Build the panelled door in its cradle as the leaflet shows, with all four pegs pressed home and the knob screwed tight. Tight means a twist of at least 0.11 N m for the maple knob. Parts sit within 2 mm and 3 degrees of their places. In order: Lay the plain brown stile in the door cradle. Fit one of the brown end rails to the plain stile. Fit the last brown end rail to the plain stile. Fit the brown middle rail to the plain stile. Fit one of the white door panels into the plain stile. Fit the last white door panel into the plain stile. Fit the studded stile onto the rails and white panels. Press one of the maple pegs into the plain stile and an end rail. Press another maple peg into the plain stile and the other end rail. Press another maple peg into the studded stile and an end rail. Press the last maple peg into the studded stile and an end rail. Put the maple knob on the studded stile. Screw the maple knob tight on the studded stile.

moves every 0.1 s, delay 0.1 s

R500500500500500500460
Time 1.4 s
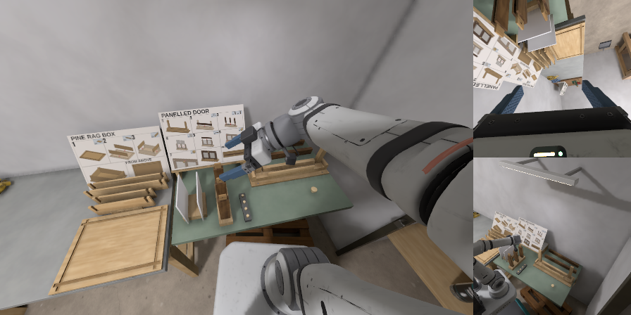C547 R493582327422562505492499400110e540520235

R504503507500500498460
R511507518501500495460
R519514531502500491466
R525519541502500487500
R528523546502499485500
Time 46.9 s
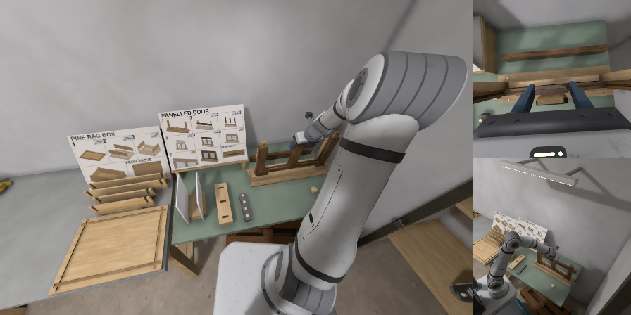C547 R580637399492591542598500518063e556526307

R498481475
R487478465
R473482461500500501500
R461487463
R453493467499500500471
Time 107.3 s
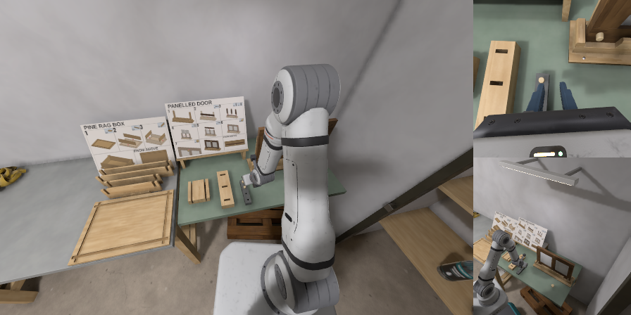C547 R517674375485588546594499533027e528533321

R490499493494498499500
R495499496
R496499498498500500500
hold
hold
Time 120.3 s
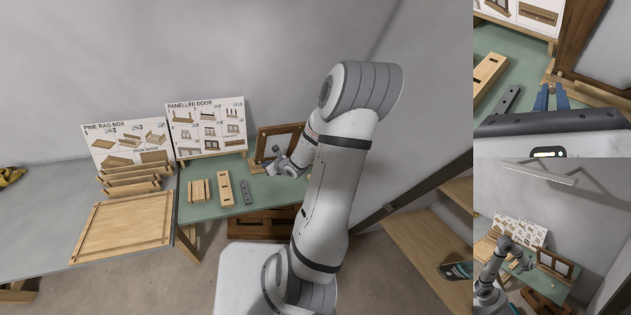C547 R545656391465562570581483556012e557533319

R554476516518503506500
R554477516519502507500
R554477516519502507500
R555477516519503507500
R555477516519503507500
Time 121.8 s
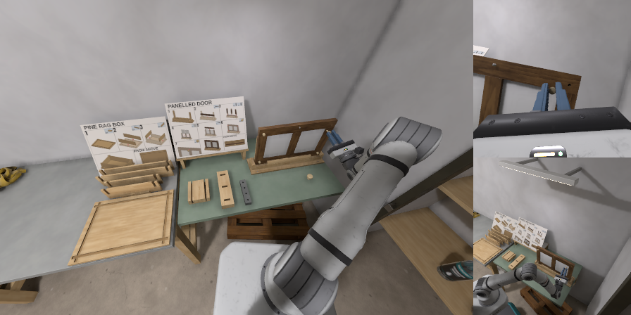C547 R625623413471465589594472520012e603567326

R512495504504501501500
R506497502502501501500
R503499501
R500499500
hold
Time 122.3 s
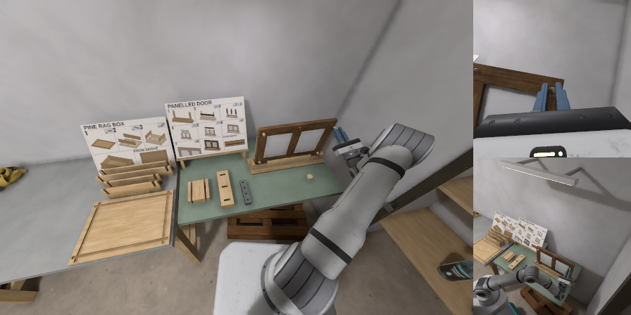C547 R630621415473460588595473517012e605570327

hold
R499500505
R498500509
R498500510
R498500508
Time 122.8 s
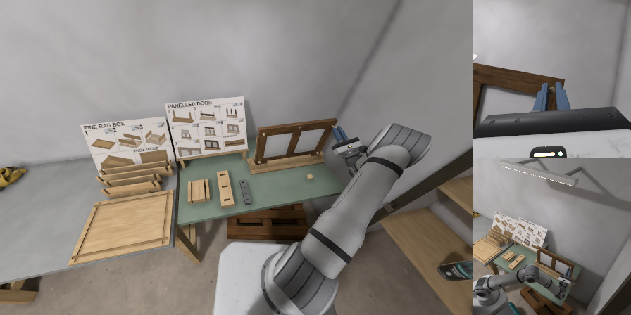C547 R629621418473460588595473517012e604570328

R499500508
R498500508
R498500509
R498500509
R498500510
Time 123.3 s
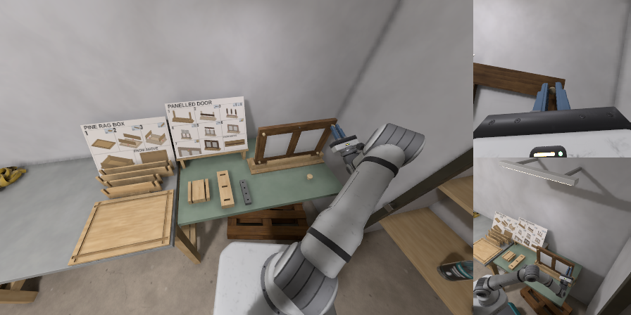C547 R629621422473460588595473517012e603572330

R498500509
R498500510
R498500509
R498500507
hold
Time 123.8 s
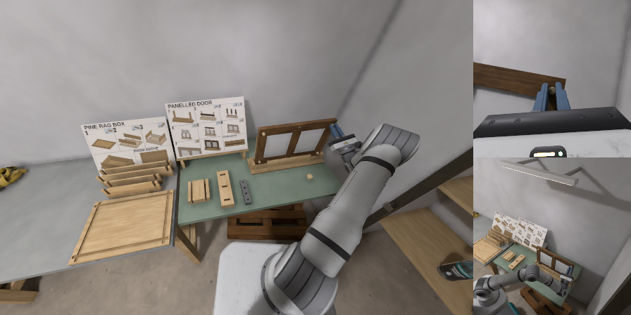C547 R628621424473460587595473517012e602573332

hold
R499500503
R499500501500500500515
R499500500500500500508
hold
hold
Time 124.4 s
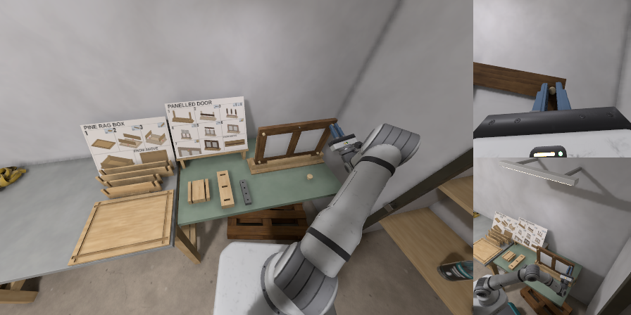C547 R628621423473460587595473517020e602573331

R501499498
R505500490499502500500
R510502483497504500500
R514507482494508499500
R517513486490512498500
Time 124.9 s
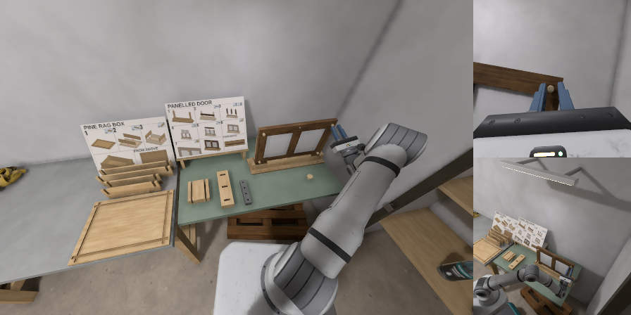C547 R631622418478464591596473513020e603569328

R515517491487514497500
R512519492486515496500
R509520493485514496500
R507522493484513496500
R505523492483511495500
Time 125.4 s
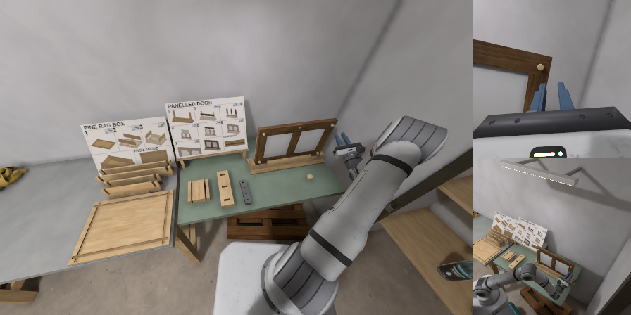C547 R638632414500488599595469496020e601561323

R503524491483510495500
R500524490483510495500
R498524490482509495500
R496524489481507495500
R494524488481506495531
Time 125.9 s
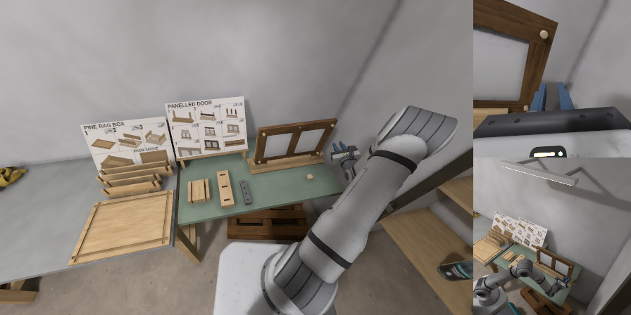C547 R638645409516518597591459493020e595553321

R492523488481505495500
R490523487481505495500
R489522487480503495500
R487521487480502495500
R486520487480501495500
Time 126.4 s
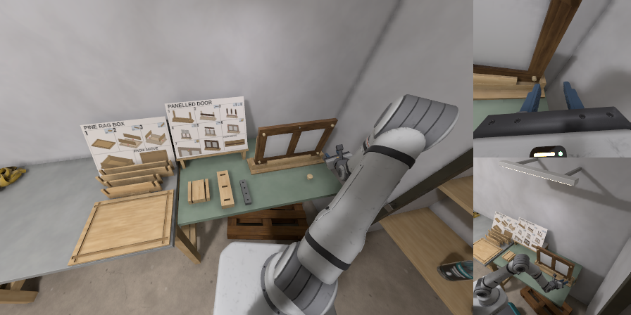C547 R632656402525547585587450502051e588547321

R484519488480500495500
R483518488480499496500
R483517488480498496500
R483516489480497497500
R483515490479496498500
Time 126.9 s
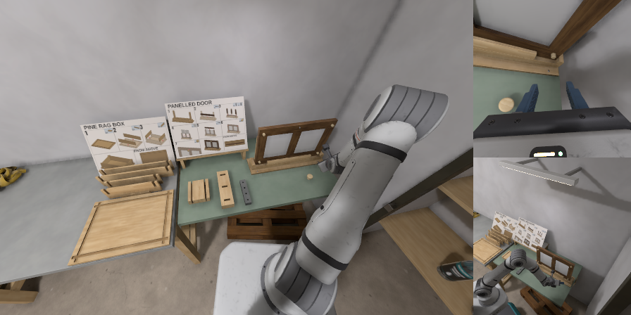C547 R624665396528571564583448522051e580543322

R483513490480496499500
R484511491480496499500
R486510492482496500500
R488509494483496501500
R489508493483495502500
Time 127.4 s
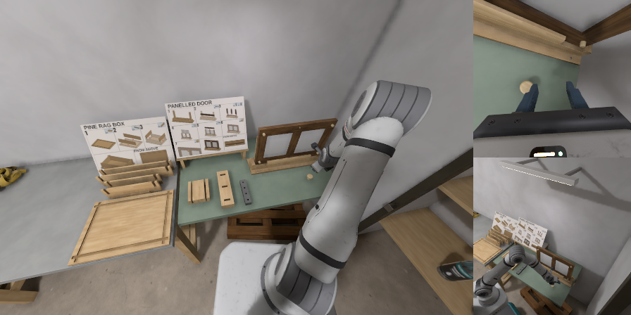C547 R616671392524589539580459544051e574542325

R488507493482494504500
R489507493482494506500
R490507494482495508500
R492506495484495509500
R493504496486495509500
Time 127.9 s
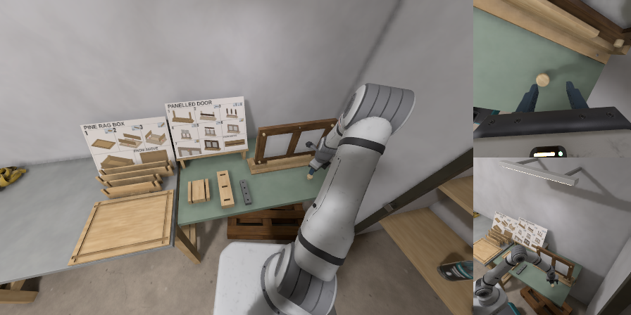C547 R611674389511599512578484560051e574546329

R495503496489496508500
R496501498492498506500
R497501498496499504500
R499500499498499502500
R500500499
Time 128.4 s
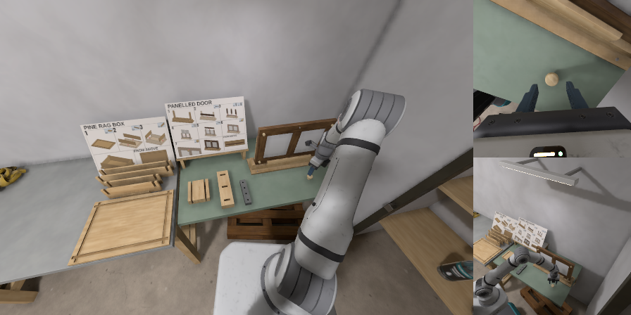C547 R609675388501600500576499565051e576550332

hold
hold
R500510500
R501521500
R501529500
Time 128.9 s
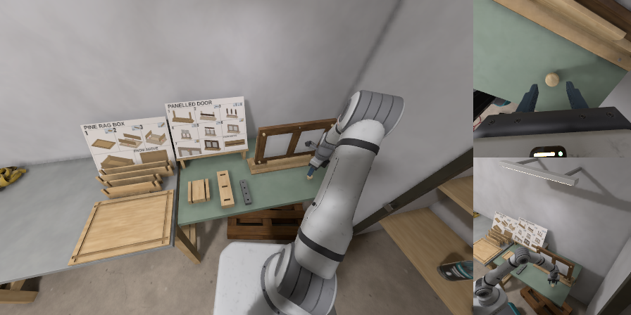C547 R609679388501600500576500565051e577552334

R500527500
R500519500500500500500
R500511500500500500460
R500504500500500500460
R499502499500500500460
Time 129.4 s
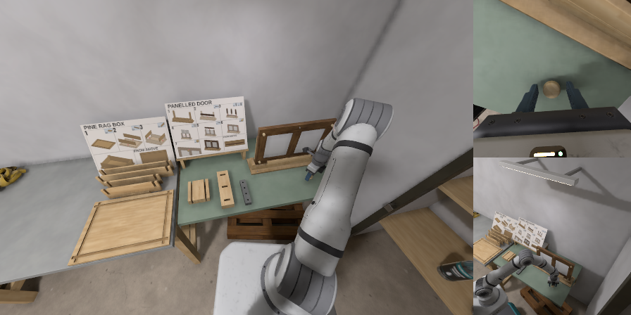C547 R609688388501600500576500565045e579558337

R500501500500500500460
R500500500500500500464
hold
R500500500
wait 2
R504492500502500498500
